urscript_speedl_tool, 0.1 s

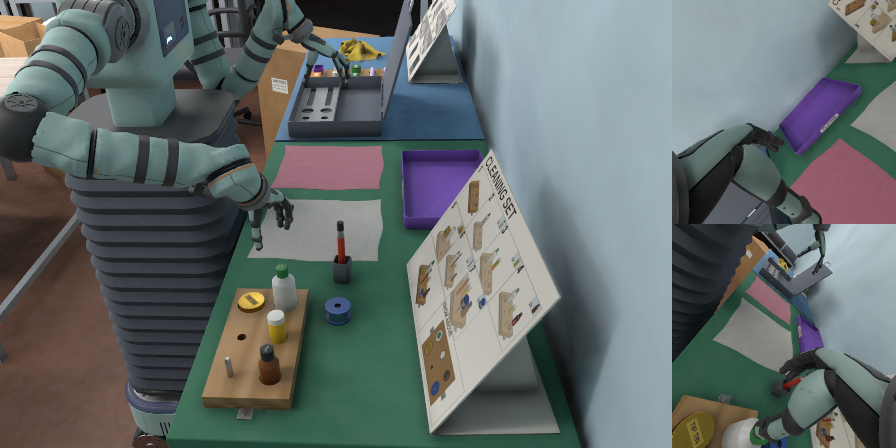R -141 599 901, 1 100 0, 51 0 86, 62, tips 13 2 104, 20 77 105, 6 76 105. L -48 508 1431, 0 100 0, -100 0 7, 81, tips 13 10 103, 18 -89 104, 3 -90 105. Base. Camera 763, -2 54 84, 100 4 0

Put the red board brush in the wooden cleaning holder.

speedl(in_tool([-0.109, 0.198, -0.014, 0.02, 0.00, 0.12]), a=5) # right
rq_move(58) # right
set_thumb([0.000, 0.000, 0.000]) # right
set_index([0.000, 0.000, 0.000]) # right
set_middle([0.000, 0.000, 0.000]) # right
speedl(in_tool([0.000, -0.004, 0.002, 0.00, 0.00, 0.00]), a=5) # left
rq_move(0) # left
set_thumb([0.000, 0.000, 0.000]) # left
set_index([0.000, 0.000, 0.000]) # left
set_middle([0.000, 0.000, 0.000]) # left
set_base([0.000, 0.000, 0.00])
